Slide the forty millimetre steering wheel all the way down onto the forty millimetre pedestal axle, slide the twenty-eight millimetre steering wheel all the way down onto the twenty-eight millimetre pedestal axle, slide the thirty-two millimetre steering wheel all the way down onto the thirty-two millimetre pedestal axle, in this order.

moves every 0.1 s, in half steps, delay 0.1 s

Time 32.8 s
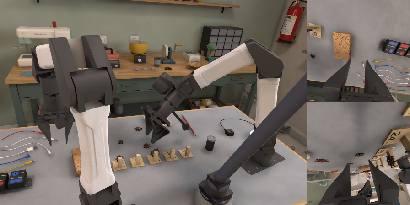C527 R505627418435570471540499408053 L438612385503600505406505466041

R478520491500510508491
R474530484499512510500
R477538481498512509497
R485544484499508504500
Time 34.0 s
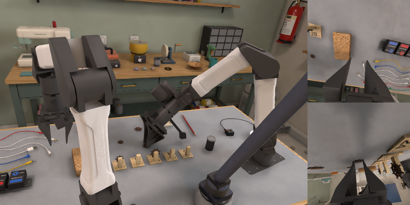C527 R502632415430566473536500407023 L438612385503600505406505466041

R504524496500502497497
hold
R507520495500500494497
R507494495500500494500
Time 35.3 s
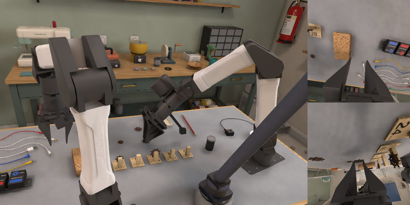C527 R502626415430566474536501407022 L438612385503600505406505466041

R530474509479532467500
R544484508470544453500
R557490506462552444500
R570498507456560435500
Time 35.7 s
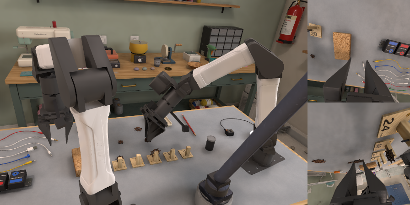C527 R503624416434571475528491404022 L438612385503600505406505466041

R575504507456564430500
R577508502454566428500
R576510497454566428500
R576508494453566430500
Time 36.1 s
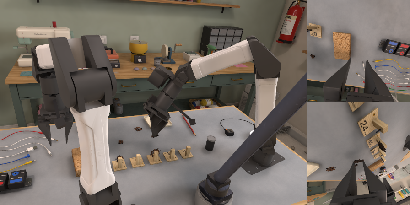C527 R510621417446580475499470405022 L438612385503600505406505466041

R574510500459568430500
R570510504463570431500
R567506501463570431500
R564504499464570432500
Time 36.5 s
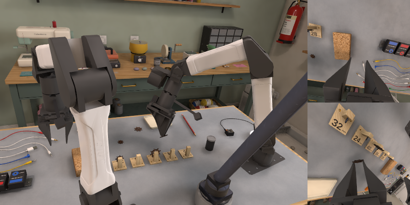C527 R518622418463589472463458417022 L438612385503600505406505466041

R565508503469572431500
R567512507474572430500
R575520504474570428500
R576522499474564428500
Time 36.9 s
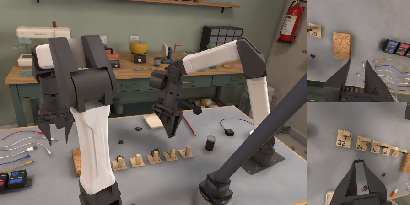C527 R526623419479592467429463440022 L438612385503600505406505466041

R562516492466552436500
R544508481458538448500
R528504472452520464500
R517500467449506478500
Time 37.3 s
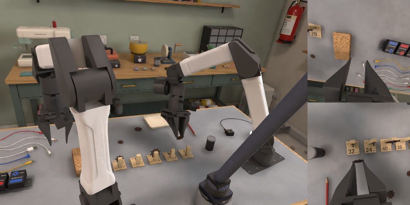C527 R535626419497591459409480464022 L438612385503600505406505466041

R506496470449498491500
R505496474450494495500
R508504480464494489500
R512512484479496481500
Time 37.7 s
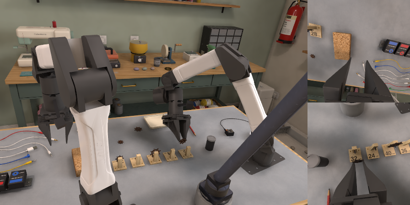C527 R537628415504580441406483470022 L438612385503600505406505466041

R512512487489496482500
R509508490
hold
R503504497498498493500
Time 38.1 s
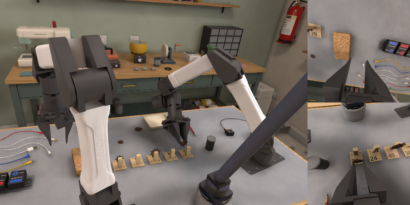C527 R539630414510575434406486470022 L438612385503600505406505466041

hold
hold
R509504490501498487500
R516502482500496479500
R517502478502496477500
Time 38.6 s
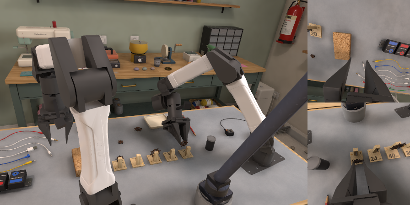C527 R539629413511574434406487470022 L438612385503600505406505466041

R516504479500496479500
hold
hold
hold
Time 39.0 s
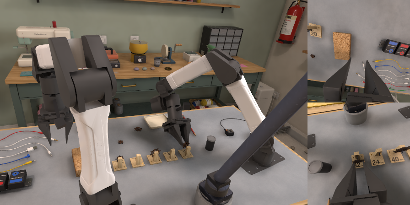C527 R540629411516574435406492468022 L438612385503600505406505466041

hold
R507506495
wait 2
R510506495501498487500
R514506494504500484500
hold
R512506492504498484500
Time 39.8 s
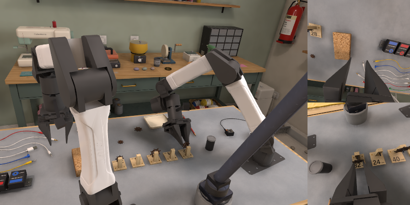C527 R540629411517574435405494468022 L438612385503600505406505466041

hold
hold
hold
R506506497500500492500
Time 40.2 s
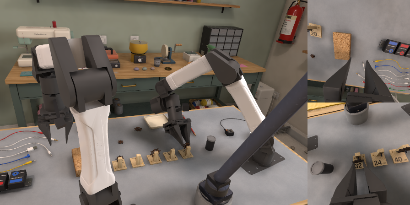C527 R541629410520574436405497468022 L438612385503600505406505466041

R506506497
hold
hold
R506506497500502492500
R504506498501504490500
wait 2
R507504495501500490500
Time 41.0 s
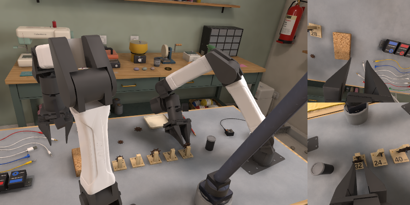C527 R541629410520574436405499469022 L438612385503600505406505466041

R508504494
R508504491502498489500
R508504488
R503500481500500494500
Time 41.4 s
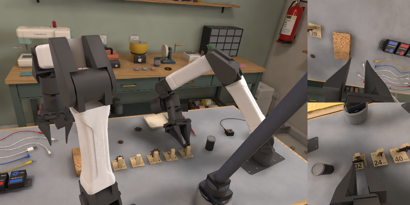C527 R541629410520574436405500469022 L438612385503600505406505466041

R500494476499502501500
R504490471497504503500
R506486473
R502486480500502506500
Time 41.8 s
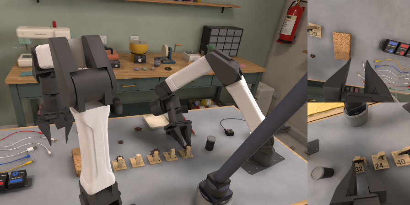C527 R542629408521574436405501470022 L438612385503600505406505466041

hold
hold
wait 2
R504488484497500500523
R505486486499500499500
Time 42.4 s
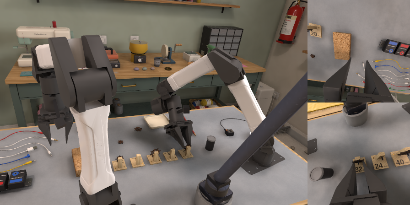C527 R541629408519575437405499470022 L438612385503600505406505466041

R509476487503500497500
R514460491510502495500
R518438484515504498500
R520418478520502499500
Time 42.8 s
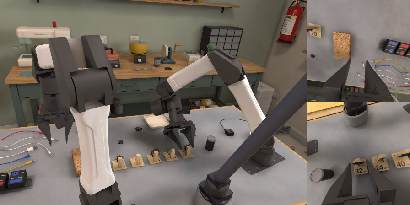C527 R542629407520575437405500470045 L438612385503600505406505466041

R514406475521502503500
R509406476522502506500
R505422480519502506500
R499440486516500506500
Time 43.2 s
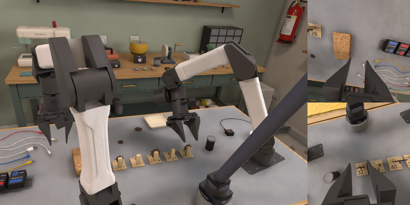C527 R543619404517580443405498470045 L438612385503600505406505466041

hold
hold
R501486499
hold
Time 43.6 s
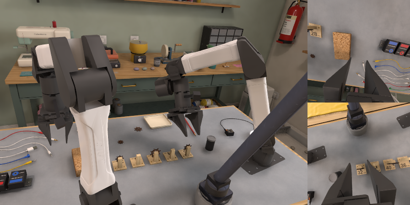C527 R543611402514584448405497470045 L438612385503600505406505466041

hold
hold
hold
hold
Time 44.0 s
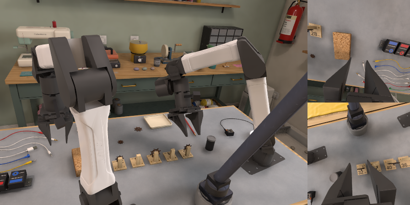C527 R543611402514584448405498470045 L438612385503600505406505466041

hold
hold
hold
hold
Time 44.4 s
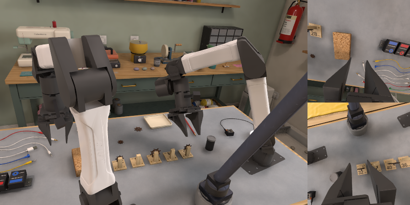C527 R543611402515584448405498470045 L438612385503600505406505466041

done
